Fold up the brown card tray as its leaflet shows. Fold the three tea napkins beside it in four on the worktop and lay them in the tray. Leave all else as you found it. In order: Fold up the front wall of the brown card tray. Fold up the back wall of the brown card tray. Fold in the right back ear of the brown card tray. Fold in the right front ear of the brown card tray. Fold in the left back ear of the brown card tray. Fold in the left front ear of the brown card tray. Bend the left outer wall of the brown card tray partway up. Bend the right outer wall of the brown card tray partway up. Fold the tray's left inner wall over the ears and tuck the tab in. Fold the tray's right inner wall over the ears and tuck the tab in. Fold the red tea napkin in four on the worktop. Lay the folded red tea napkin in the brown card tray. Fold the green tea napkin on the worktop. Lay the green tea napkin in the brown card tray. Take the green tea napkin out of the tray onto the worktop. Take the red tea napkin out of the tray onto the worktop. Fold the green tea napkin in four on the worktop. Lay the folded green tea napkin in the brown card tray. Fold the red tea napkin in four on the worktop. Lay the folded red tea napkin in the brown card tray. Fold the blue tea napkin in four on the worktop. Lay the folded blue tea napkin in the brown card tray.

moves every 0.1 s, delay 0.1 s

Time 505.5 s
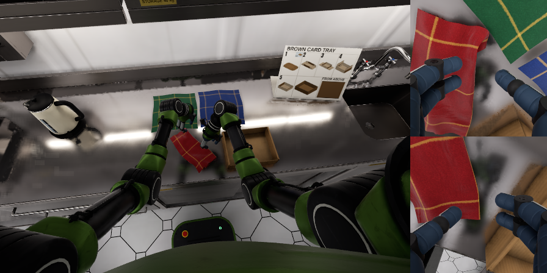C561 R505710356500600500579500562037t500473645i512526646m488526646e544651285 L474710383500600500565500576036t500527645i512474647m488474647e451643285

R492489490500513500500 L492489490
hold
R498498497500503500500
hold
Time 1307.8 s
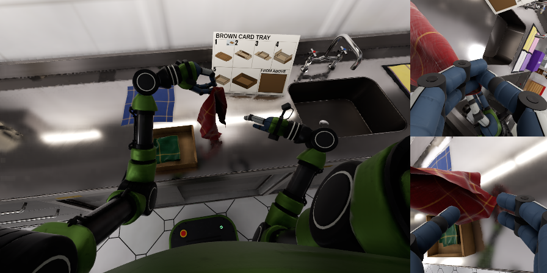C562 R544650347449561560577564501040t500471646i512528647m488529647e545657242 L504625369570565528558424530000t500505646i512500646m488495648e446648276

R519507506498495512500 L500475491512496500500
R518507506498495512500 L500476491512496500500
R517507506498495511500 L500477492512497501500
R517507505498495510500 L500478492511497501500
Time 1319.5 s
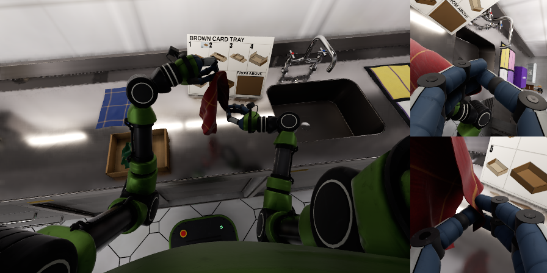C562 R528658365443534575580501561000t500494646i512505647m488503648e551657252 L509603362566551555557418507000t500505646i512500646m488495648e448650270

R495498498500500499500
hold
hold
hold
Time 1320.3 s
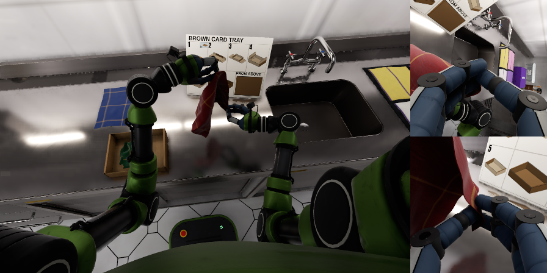C562 R523661363441534573578501563000t500494646i512505647m488503648e550660250 L503606359565551557557418509000t500505646i512500646m488495648e446653265

hold
R499498499
R500495499e500496501 L500500499e499497497
R501491499e500491501 Le499494494
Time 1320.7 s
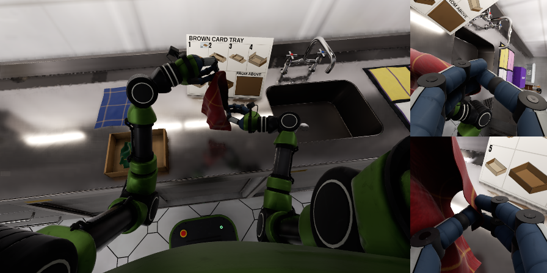C562 R528658365443534575580500560000t500494646i512505647m488503648e553657252 L509603362566551555557418507000t500505646i512500646m488495648e450650270

R500486499e500486501 Le498490491
R500483499e500483501 Le498487488
R499479498e500480501 L499500498e498485486
R499476499e500477501 Le497482484
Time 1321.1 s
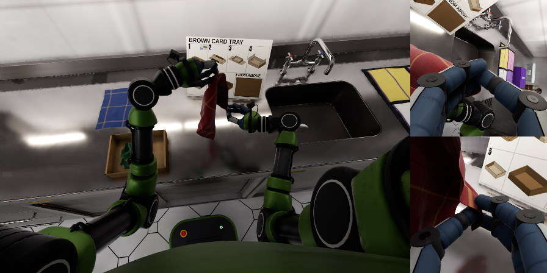C561 R526656367442534574579500562000t500494646i512505647m488503648e551654254 L506604363565551556557418508000t500505646i512500646m488495648e447648268

R499474499e500474501 Le497479483
R500472499e500472501 Le497477483
R500471499e500471501 Le497476483
R500470498e500471500 Le497476484
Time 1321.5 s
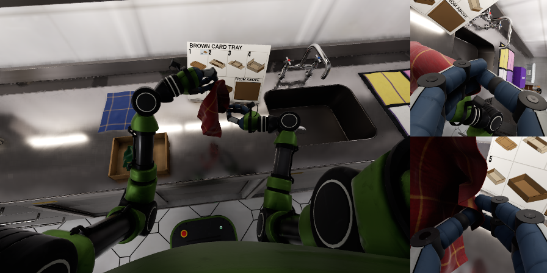C561 R526652373442534574579500562000t500494646i512505647m488503648e552650261 L506608370565551556557418508000t500505646i512500646m488495648e447646269

R499471498e500471500 Le497475484
R499472498e500472500 Le497475486
R499474499e500473501 Le498476487
R500476499e500476501 L500499499e498479489
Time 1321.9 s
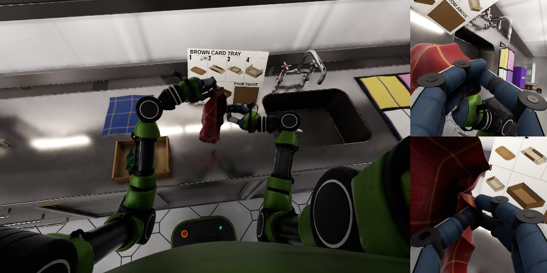C561 R526655371441534573578500563000t500494646i512505647m488503648e554653258 L506619367565551557557418509000t500505646i512500646m488495648e448650261

R500479499e500480501 Le498482491
R500482499e500484501 Le499485494
R500487499e500488501
R500491499e500492501 L499498498
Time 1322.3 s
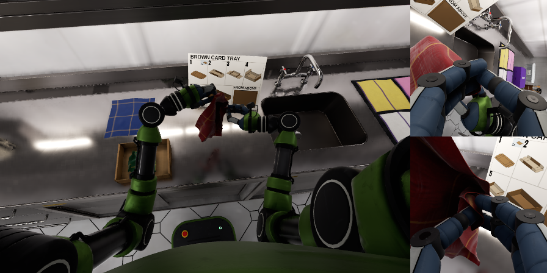C562 R525657368441534573578500562000t500494646i512505647m488503648e552656256 L505629365565551557557418508000t500505646i512500646m488495648e446654255

hold
hold
hold
L500499499
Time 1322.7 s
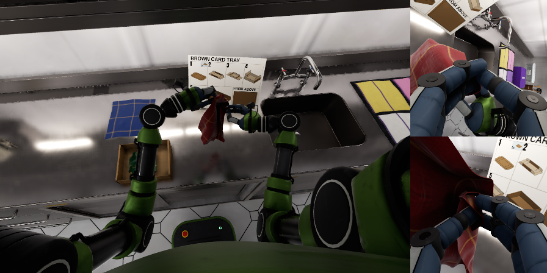C561 R525657368441534573578500562000t500494646i512505647m488503648e552655255 L505630364565551557557418508000t500505646i512500646m488495648e445654254

hold
hold
hold
hold
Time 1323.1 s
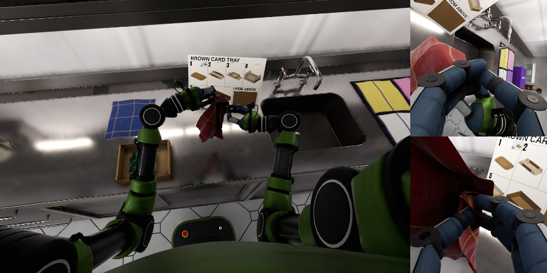C561 R525657368441534573578500562000t500494646i512505647m488503648e552655255 L505630364565551557557418508000t500505646i512500646m488495648e445654254

hold
hold
hold
hold
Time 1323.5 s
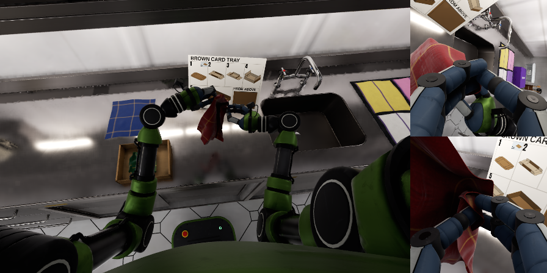C561 R525657368441534573578500562000t500494646i512505647m488503648e552655255 L505630364565551557557418508000t500505646i512500646m488495648e445654254

hold
hold
hold
hold
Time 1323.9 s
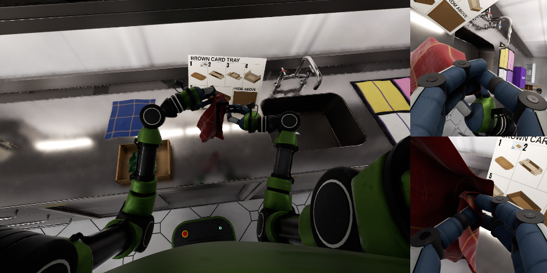C561 R525657368441534573578500562000t500494646i512505647m488503648e552655255 L505630364565551557557418508000t500505646i512500646m488495648e445654254

hold
hold
hold
hold
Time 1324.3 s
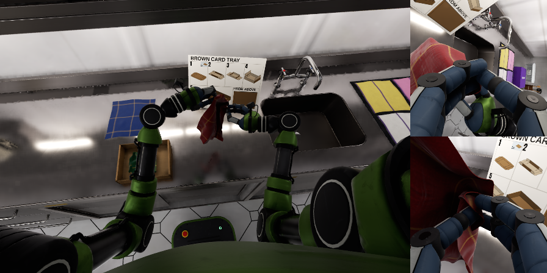C561 R525657368441534573578500562000t500494646i512505647m488503648e552655255 L505630364565551557557418508000t500505646i512500646m488495648e445654254

hold
hold
hold
hold
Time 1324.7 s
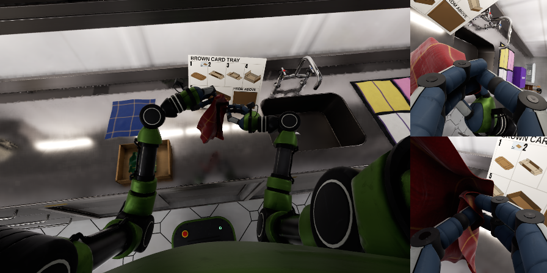C561 R525657368441534573578500562000t500494646i512505647m488503648e552655255 L505630364565551557557418508000t500505646i512500646m488495648e445654254

hold
hold
hold
hold
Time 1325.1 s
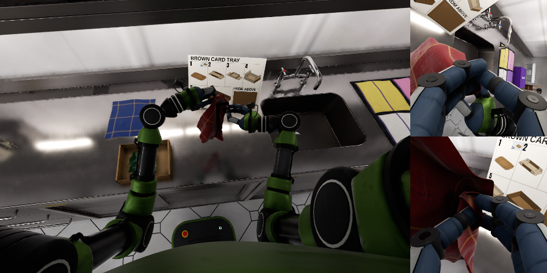C561 R525657368441534573578500562000t500494646i512505647m488503648e552655255 L505630364565551557557418508000t500505646i512500646m488495648e445654254

hold
hold
hold
hold
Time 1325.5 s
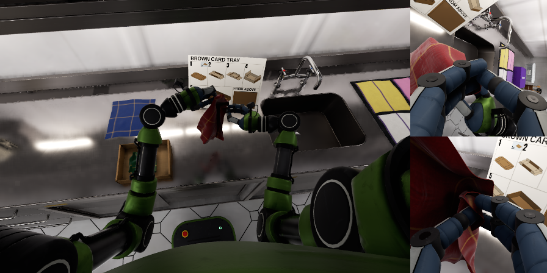C561 R525657368441534573578500562000t500494646i512505647m488503648e552655255 L505630364565551557557418508000t500505646i512500646m488495648e445654254

hold
hold
hold
hold
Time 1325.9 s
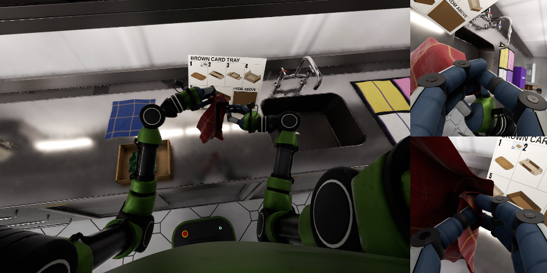C561 R525657368441534573578500562000t500494646i512505647m488503648e552655255 L505630364565551557557418508000t500505646i512500646m488495648e445654254

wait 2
R501499499501500496500 L496501499
R503499500503500492500 L492503500
R505499501504499488500 L489505500
R506499501505499487500 L487506501
R508499502505499485500 L486508500
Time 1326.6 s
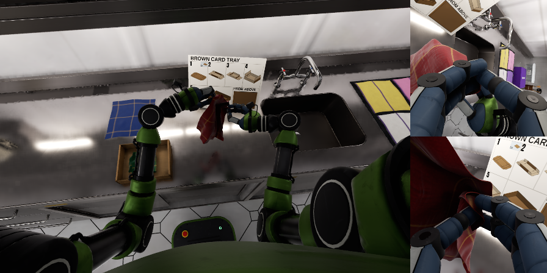C561 R526657368443537574578494563000t500494646i512505647m488503648e552655256 L503631364565551557557418508000t500505646i512500646m488495648e445654254

R508499502505499484500 L485509501
R509499502506499482500 L485510501
R510498502506499480500 L485511501
R511499503507499479500m500487494 L484513501
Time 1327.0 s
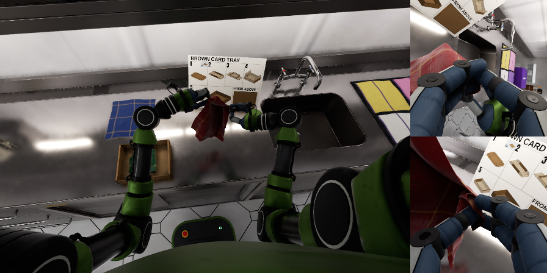C561 R528657369449541575575478563000t500494646i512504647m488503648e552655257 L499634365565551557557418508000t500505646i512500646m488495648e444654253

R512499503507499477500 L484514501
R512499503508499476500 L485516501
R512499503508499475500 L486516500
R513499503508499475500 L487518500
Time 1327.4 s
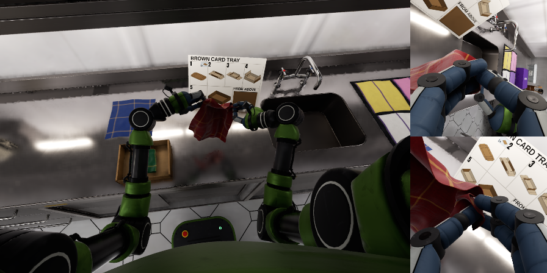C561 R532657370458546578566456561000t500494646i512504647m488503648e552655258 L494638366565551557557418508000t500505646i512500646m488495648e443654251

R513499503508499475500 L488518500
R513500503508499475500 L489519500
R512500503508499475500 L491520500
R511500503508499476500 L492519500
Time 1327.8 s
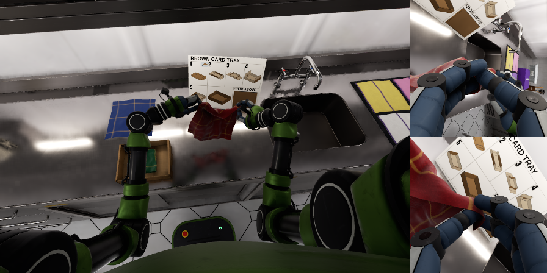C561 R537657372470549582551435557000t500494646i512504647m488503648e552655258 L491644366565551557557418508000t500505646i512500646m488495648e443654250

R511499503508499478500 L493519499
R510500503507499479500 L493518499
R509500502506499481500 L495518499
R508500502506499483500 L496516499
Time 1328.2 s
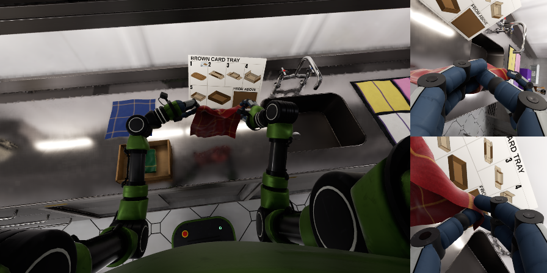C561 R541657373481548586532421552000t500495646i512504647m488503648e552655257 L488650366565551557557418508000t500505646i512500646m488495648e442654248

R508499501505499484500 L497515499
R508500501505500485500 L497514499
R507500501504500487500 L498512499
R504500500503500491500 L498509499
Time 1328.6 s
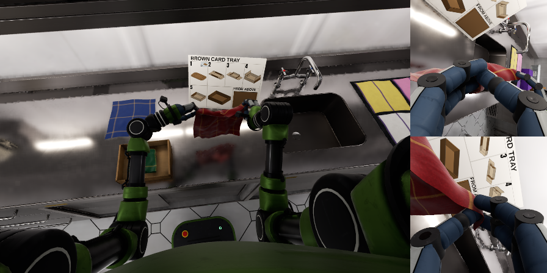C561 R543657374489546588516413547000t500495646i512504647m488503648e551655256 L487655366565551557557418508000t500505646i512500646m488495648e442655248

hold
R501499499
R500499499501500499500
hold
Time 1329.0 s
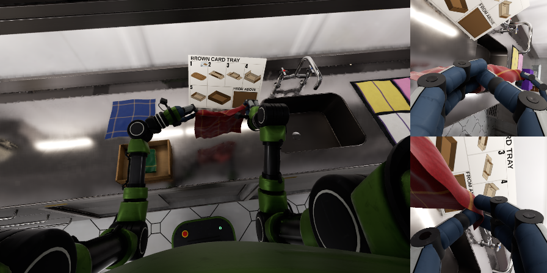C561 R544658375492544589509411545000t500495646i512504647m488503648e551655255 L487658367565551557557418508000t500505646i512500646m488495648e442655247

hold
hold
hold
hold
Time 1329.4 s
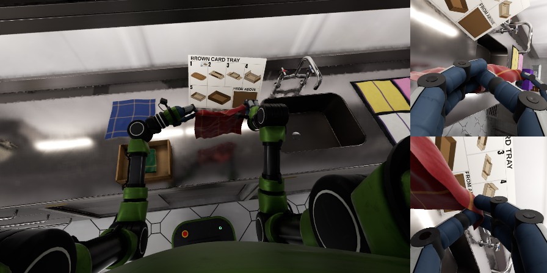C561 R544658375492544590509411544000t500495646i512504647m488503648e551655255 L487658367565551557557418508000t500505646i512500646m488495648e442655247

R501499499 L501499499
hold
hold
hold
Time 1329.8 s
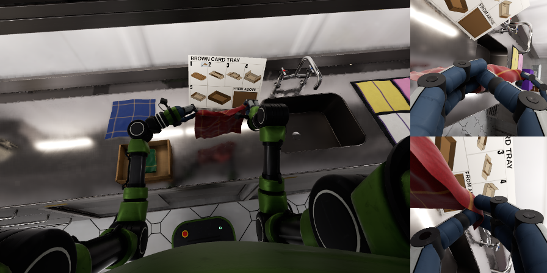C561 R545658375492544590509411544000t500495646i512504647m488503648e551655255 L487658367565551557557418508000t500505646i512500646m488495648e442655247

hold
hold
hold
hold
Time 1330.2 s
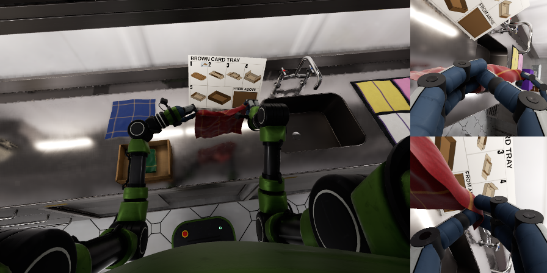C561 R545658375492544590509411544000t500495646i512504647m488503648e551655255 L487658367565551557557418508000t500505646i512500646m488495648e442655247

R501500499
R503500499
R505500499
R506499499
R507499500
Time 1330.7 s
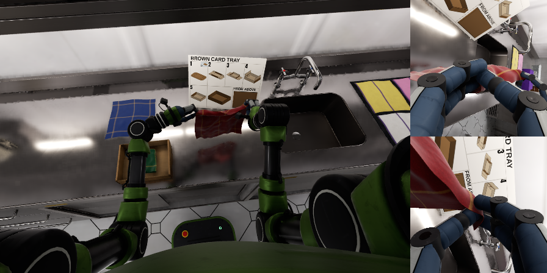C561 R545658375492544590509411544000t500495646i512504647m488503648e551655255 L487658367565551557557418508000t500505646i512500646m488495648e442655247

R506499500
R506499500
R506499500
R506499499
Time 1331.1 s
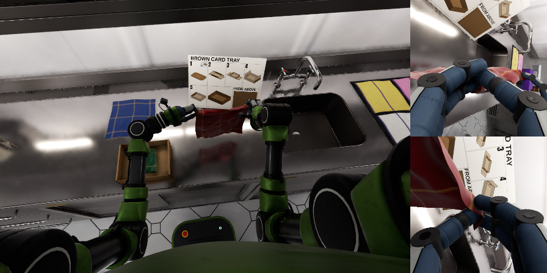C561 R547658375492544590509411544000t500495646i512504647m488503648e551655255 L487658367565551557557418508000t500505646i512500646m488495648e442655248

R506499499
R505500499
hold
hold
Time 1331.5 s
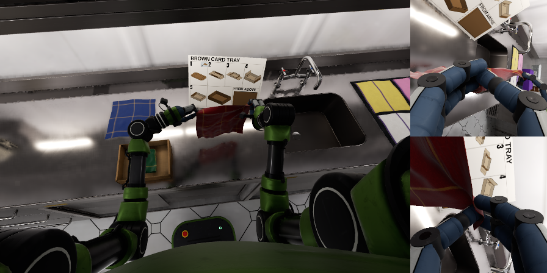C561 R549658375492544590509411544000t500495646i512504647m488503648e552655255 L487658367565551557557418508000t500505646i512500646m488495648e442655247

hold
hold
hold
hold
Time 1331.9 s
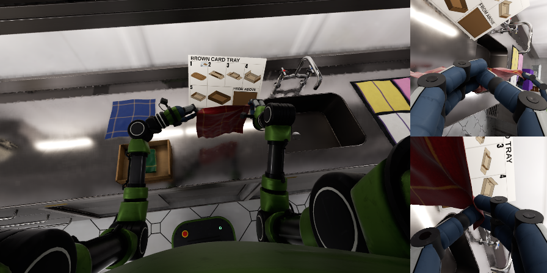C561 R550658375492544590509411544000t500495646i512504647m488503648e552655255 L487658367565551557557418508000t500505646i512500646m488495648e442655248

hold
hold
R499502502499500500500 L499502501
R499504504 L499505503
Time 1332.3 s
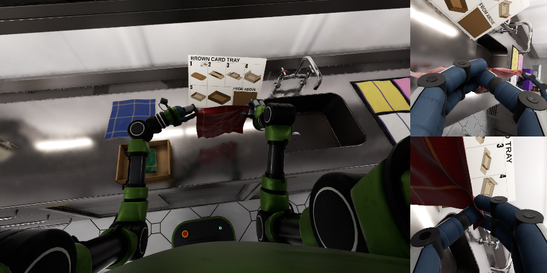C561 R550658375492544590509411544000t500495646i512504647m488503648e552655255 L487658367565551557557418508000t500505646i512500646m488495648e442655248

R498507506498500501500 L499508505
R498508506498500501500 L499509506501500500500
R498510505497500501500 L499510505
R499510504497500501500 L499511503
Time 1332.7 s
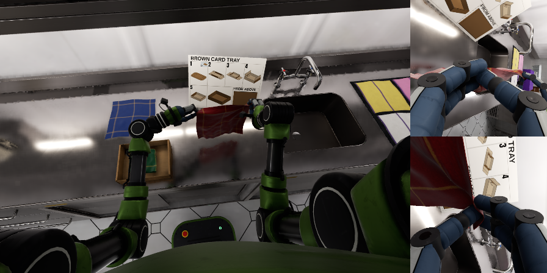C561 R549660377492545589510412546000t500495646i512504647m488503648e552655257 L487660368565551557557418508000t500505646i512500646m488495648e442654249

R499510502497500500500 L499511501
R499511499497500500500 L500512499
R500512496496500500500 L500512496
R500513493496501500500 L501513493
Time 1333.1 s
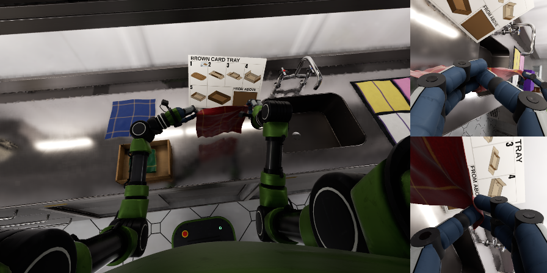C561 R549663378492548587510413549000t500495646i512504647m488503648e552655259 L487663369565550557557418508000t500505646i512500646m488495648e442654249

R501514490496502500500 L501515490
R501515487496502500500 L502516487
R502516485495502500500 L502516485
R502516484495502500500 L502516484
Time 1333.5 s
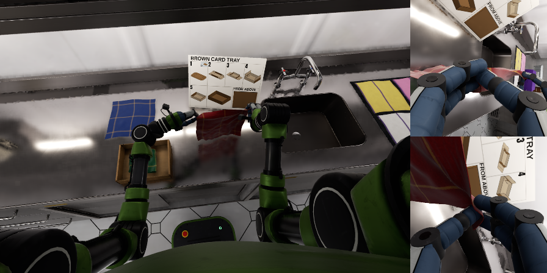C561 R549668376493552585511416552000t500495646i512504647m488503648e552655257 L487668367565550557557418508000t500505646i512500646m488495648e442655247

R502517483495502500500 L502518482500500501500
R502518482495501499500 L502519481
R503519480495501499500 L503519479500500502500
R503519478495500500500 L503520478
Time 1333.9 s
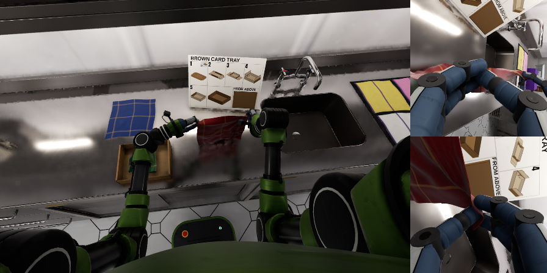C561 R550673371495556582512418557000t500495646i512504647m488503648e551655253 L488673362564551557557418508000t500505646i512500646m488495648e442655242

R503519477494500500500 L503519477500500502500
R503519476494500500500 L503520476499500502500
R503519476494500500500 L504519475499500503500
R504519476495500500500 L504520475
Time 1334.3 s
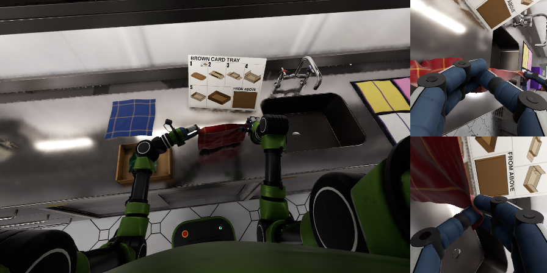C561 R551680365495561579512422561000t500495646i512504647m488503648e551655248 L489680356563552557559419508000t500505646i512500646m488495648e442655236

R503519476495500499500 L503519476500500502500
R503518477495500499500 L503519477500500502500
R503518478495500499500 L503518478
R503517479495500499500 L503517478
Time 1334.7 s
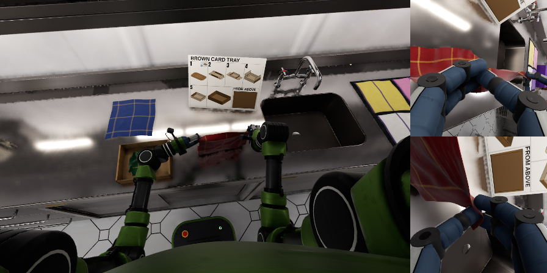C561 R552686358495566575511425566000t500495646i512504647m488503648e551655243 L490686349562554557561421509000t500505646i512500646m488495648e442655230

R503516479495500499500 L503516479499500501500
R503515480495500499500 L503515479499500501500
R503514481495501499500 L502514481499500501500
R502513482495501499500 L502514481499500501500
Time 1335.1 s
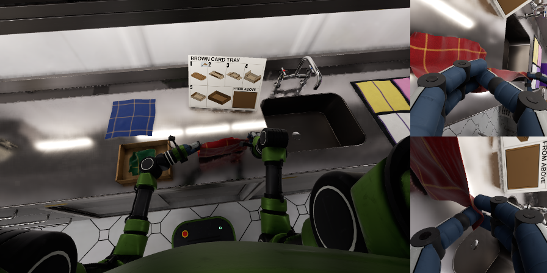C561 R553691351496570572511429570000t500495646i512504647m488503648e550654239 L491691342561555557562422509000t500505646i512500646m488495648e442655225

R502512482496501498500 L502513483499500501500
R502511484496500498500 L502512483
R502511484496500498500 L502511484499500501500
R502511485496500499500 L502510485
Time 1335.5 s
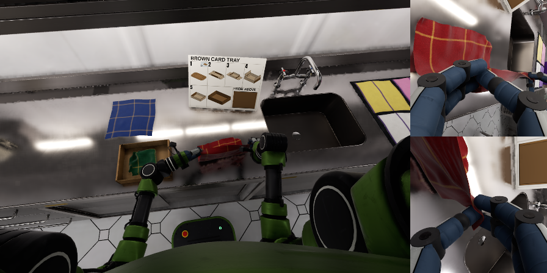C561 R554695346498573568510432573000t500495646i512504647m488503648e550654235 L492696337561556556563423510000t500505646i512500646m488495648e441654221

R502510486496500499500 L502510485
R502509487497500499500 L502510486
R501506490
L501504494
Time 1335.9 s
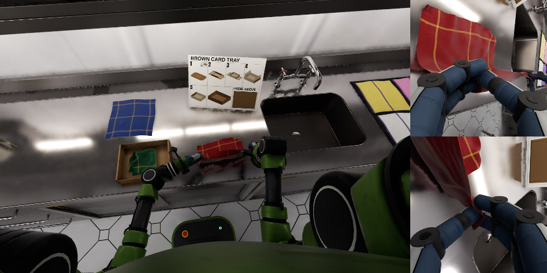C561 R554699342498576565509435576000t500495646i512504647m488503648e550653233 L492699333560557556563423511000t500505646i512500646m488495648e441653218

hold
R500500499 L500500498
hold
hold
hold
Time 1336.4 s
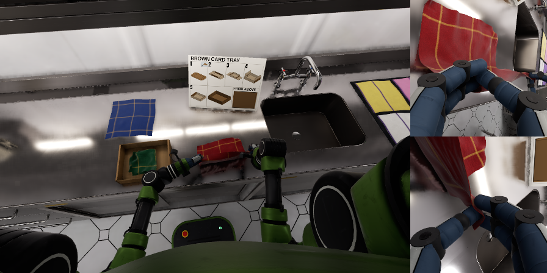C561 R554700341499576565509436576000t500495646i512504647m488503648e550653232 L492700331560557556563423511000t500505646i512500646m488495648e441653217

R499494505502500500500 L499493505
R498488510504500501500 L498487511
R497482516505500501500 L497481517
R497479520506499502500 L497479521501500499500
R497476523507499502500 L496476524
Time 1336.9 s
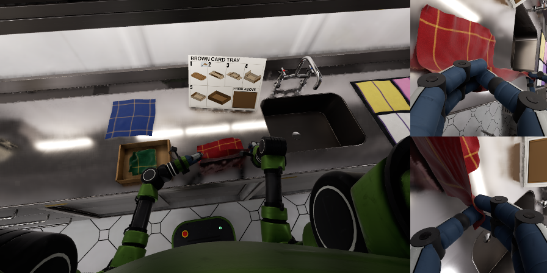C561 R554697343498574567509434574000t500495646i512504647m488503648e550653234 L492697334560557556563423511000t500505646i512500646m488495648e441654219

R497474526508499502500 L496474527501500498500
R496472529509499502500 L495471530501500498500
R495470532509499501500 L495469532501500498500
R494468535510499501500 L494467535501500498500
